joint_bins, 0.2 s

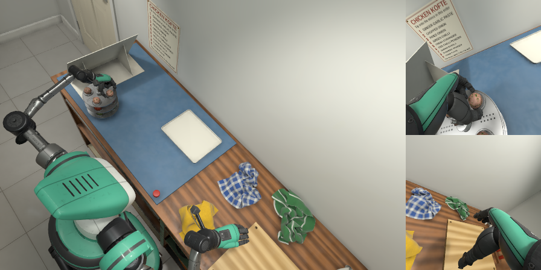R joints 106 99 -49 134 -102 98 -127, 378 -387 304, 21 -11 -97, 88 -41 24, 96, tips 15 -12 123, 21 106 124, 4 106 125, -13 107 122, -28 104 102. L joints 81 108 -62 97 107 -61 3, 433 551 162, 5 -21 -98, -98 -18 -1, 29, tips 14 -16 125, 15 -77 126, 7 -44 72, -10 -41 64, -21 -40 58. Torso joints 206. Base. Camera 67 -382 1354, 42 31 -85, 74 -66 13

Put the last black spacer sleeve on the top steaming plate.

128 128 128 128 128 128 128 255 128 128 128 128 128 128 128 128 128 128 128 128 128 128 128 128 128 128 128 128 128 128 75 128 128 128 128 129 127 128 128 128 128 129 130 128 129 129 128 128 128 128
